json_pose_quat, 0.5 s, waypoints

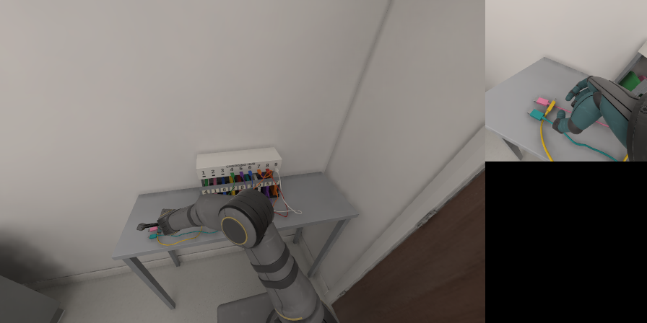R 476 395 931, 3 48 -88, 100 -6 0, 13, tips 14 21 91, 14 58 92, 6 36 63. Base. Camera 25 142 1543, 79 -17 -59, -21 -98 0
{"arm": {"position": [0.476, 0.395, 0.931], "rotation": [0.170, -0.705, -0.665, -0.181], "gripper": 0.013, "thumb": [0.014, 0.021, 0.091], "index": [0.014, 0.058, 0.092], "middle": [0.006, 0.036, 0.063]}, "base": [0.000, 0.000, 0.000]}

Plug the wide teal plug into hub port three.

{"arm": {"position": [0.474, 0.403, 0.921], "rotation": [0.176, -0.691, -0.679, -0.179]}}
